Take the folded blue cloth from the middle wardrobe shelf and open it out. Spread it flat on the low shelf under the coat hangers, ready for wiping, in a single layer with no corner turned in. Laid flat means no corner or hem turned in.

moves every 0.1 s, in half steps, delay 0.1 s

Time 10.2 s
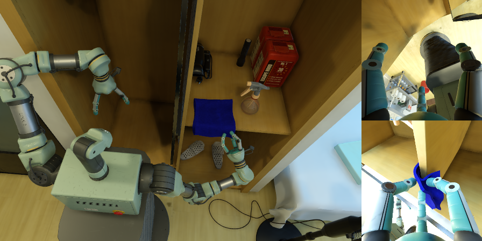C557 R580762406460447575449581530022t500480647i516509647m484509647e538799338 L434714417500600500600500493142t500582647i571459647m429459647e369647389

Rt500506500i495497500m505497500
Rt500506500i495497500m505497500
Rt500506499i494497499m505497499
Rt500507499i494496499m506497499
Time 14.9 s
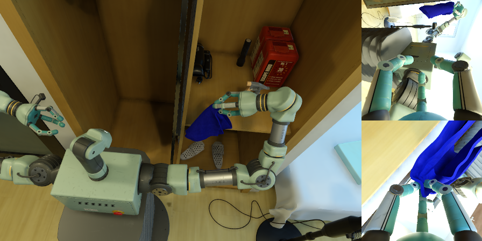C557 R547674386418550528482524405003t500492646i510506648m494506648e586701328 L393703376593526476534416542043t500529647i525486647m475486647e297719343

hold
L498496496
hold
hold
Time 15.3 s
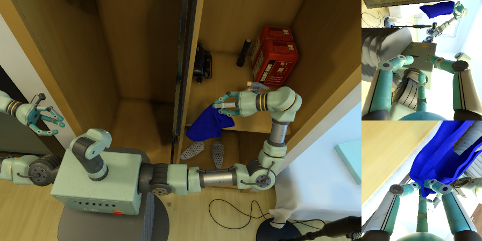C557 R546674386418550528482524405003t500492646i510506648m494506648e586701328 L393703376593526476534416542043t500529647i525486647m475486647e297719343

hold
hold
hold
hold
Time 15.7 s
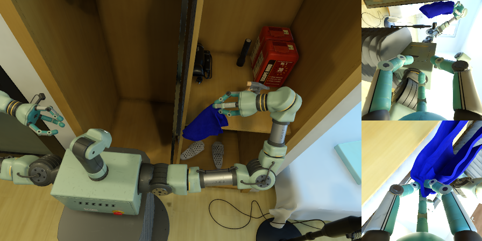C557 R547674386418550528482524405003t500492646i510506648m494506648e586701328 L393703376593526476534416542043t500529647i525486647m475486647e297719343

hold
hold
hold
hold
